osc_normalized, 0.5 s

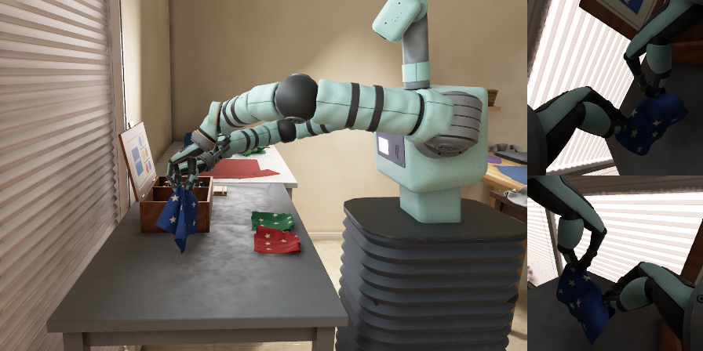R 634 -83 158, 2 67 -74, 98 15 16, 0, tips 12 31 105, 17 41 105, 3 42 104. L 633 -17 193, 3 25 -97, -98 18 1, 0, tips 13 -30 105, 18 -41 105, 3 -44 104. Base. Camera 520 1014 478, -9 -97 -24, -100 8 3

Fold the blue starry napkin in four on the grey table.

[0.120, 0.043, 0.018, 0.104, 0.047, -0.002, 1.00, 0.000, 0.000, 0.000, 0.000, 0.000, 0.000, 0.000, 0.000, 0.000, 0.129, 0.025, 0.041, 0.091, 0.046, -0.009, 1.00, 0.000, 0.000, 0.000, 0.000, 0.000, 0.000, 0.000, 0.000, 0.000, 0.000, 0.000, 0.000]
